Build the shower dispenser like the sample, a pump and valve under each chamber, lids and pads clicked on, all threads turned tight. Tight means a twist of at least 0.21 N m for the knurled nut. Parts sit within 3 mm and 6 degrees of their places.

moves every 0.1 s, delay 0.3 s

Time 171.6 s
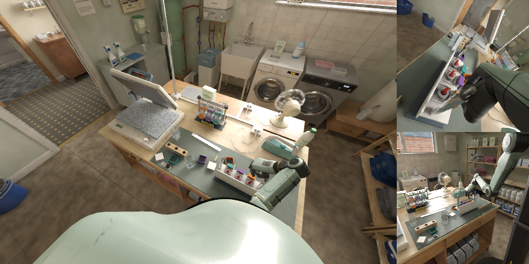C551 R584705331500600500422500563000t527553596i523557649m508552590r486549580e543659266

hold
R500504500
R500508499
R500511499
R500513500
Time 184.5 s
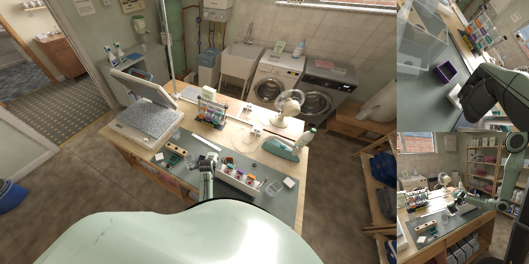C551 R523726357521598498516499599000t527553596i523558649m508552590r486549580e508668242

R489505489
R493503493i500499500
R497497497
R499494499i500501500
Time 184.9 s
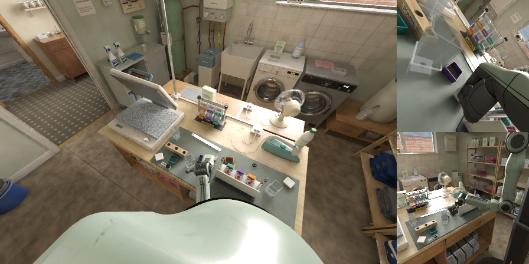C551 R517726351521598497517499599000t527553596i523557649m508552590r486549580e508668237

R500490500i500501500
R500486500
R500486500i500502501
R500489500
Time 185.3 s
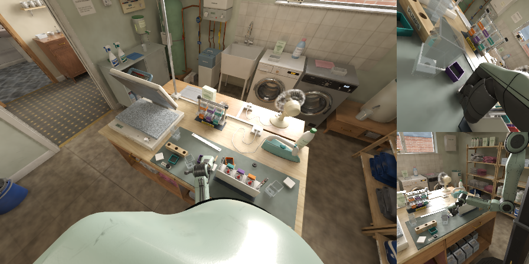C551 R516724350521598497516500599000t527553596i523557649m508552590r486549580e508668235

R500494500i500501500
hold
hold
Ri499502501
